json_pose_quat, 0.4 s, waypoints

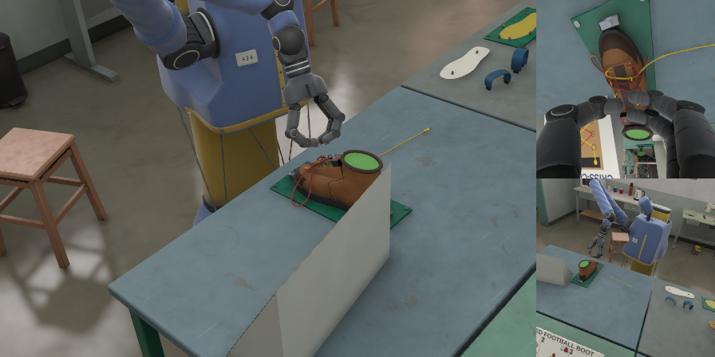R 703 -137 942, 48 -2 -88, 6 100 1, 5, tips 0 -14 158, 15 13 160, -15 13 160. Base. Camera 1942 -880 1911, -73 35 -59, 49 87 -9
{"arm": {"position": [0.703, -0.137, 0.942], "rotation": [0.250, 0.029, 0.968, -0.003], "gripper": 0.005, "thumb": [0.000, -0.014, 0.158], "index": [0.015, 0.013, 0.160], "middle": [-0.015, 0.013, 0.160]}, "base": [0.000, 0.000, 0.000]}

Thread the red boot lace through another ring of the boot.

{"arm": {"position": [0.715, -0.155, 0.938], "rotation": [0.189, 0.225, 0.936, 0.195], "middle": [-0.015, 0.012, 0.160]}}
